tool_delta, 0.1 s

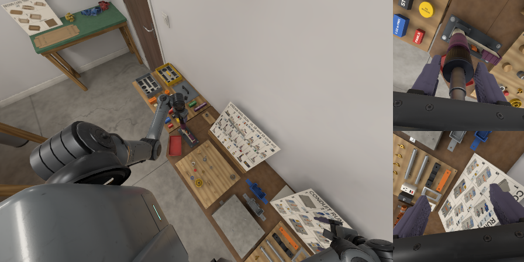R 514 664 -170, 0 100 0, 20 0 98, 94. L -105 827 465, 0 100 0, 82 0 -57, 54. Base. Camera 1053, 0 91 40, 100 0 0

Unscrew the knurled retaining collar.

R500500500 L500500500499500500480 B500500500
